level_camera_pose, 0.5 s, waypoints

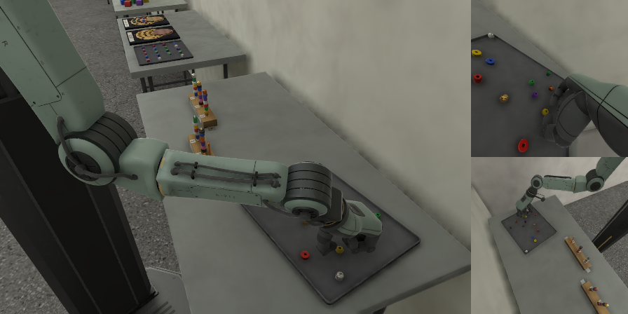R 206 568 416, 0 100 0, 93 0 36, 11, tips 22 35 129, 23 77 131, 8 52 89, -13 49 80. Base. Camera 594, -2 61 79, 100 3 0
R552642354500600500593500536011t500500500i500500500m500500500r500500500 B500500500

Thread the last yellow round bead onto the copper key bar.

R552647355500600500593500536002t500505500i501491500
